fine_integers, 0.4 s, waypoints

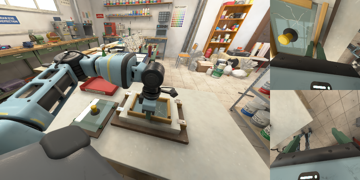R 428 -350 197, 0 0 -100, 0 -100 0, 110. L 453 155 84, 1 0 -100, -94 -34 -1, 13. Base. Camera 193 50 427, 66 46 -59, 57 -82 0
42843,-34957,19689,31415,-21,13,11000,45278,15548,8396,-25670,18067,-114,1262,0,0,0

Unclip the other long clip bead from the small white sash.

42854,-34956,19681,31415,-20,10,11000,45286,15554,8792,-25671,18073,-116,3171,4,0,0
